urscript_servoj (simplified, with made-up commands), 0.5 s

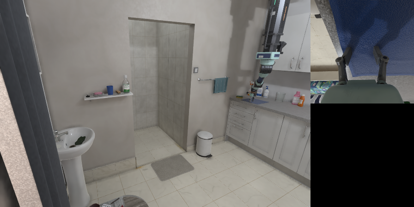R joints -40 43 36 0 -79 -50, 431 359 924, 0 0 -100, 100 0 0, 61. Torso joints 440. Base. Camera -1976 -1127 1630, 40 87 -30, 91 -42 0
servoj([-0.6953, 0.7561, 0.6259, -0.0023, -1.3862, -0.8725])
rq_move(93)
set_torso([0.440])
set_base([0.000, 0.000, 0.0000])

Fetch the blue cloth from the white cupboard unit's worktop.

servoj([-0.6964, 0.7483, 0.6404, -0.0003, -1.3938, -0.8716])
rq_move(120)
set_base([0.000, 0.000, 0.0001])
